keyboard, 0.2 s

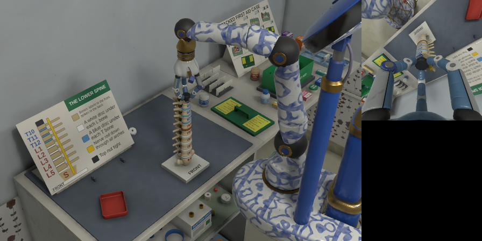R 14 934 1371, 1 100 0, -95 1 32, 26, tips 0 -21 146, 18 10 146, -18 10 146. Base. Camera 2102, 0 61 79, 100 1 0

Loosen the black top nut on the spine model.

> q24 x15
